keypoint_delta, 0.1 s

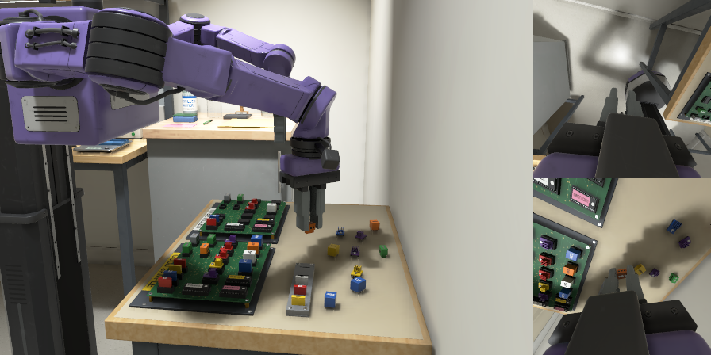R 74 292 832, 0 100 0, 89 0 45, 18. L 36 230 1369, 0 100 0, -14 0 -99, 19. Base. Camera 357, 0 24 97, 100 1 0

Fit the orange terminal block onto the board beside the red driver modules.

R459493568517500504480500497 L500500500
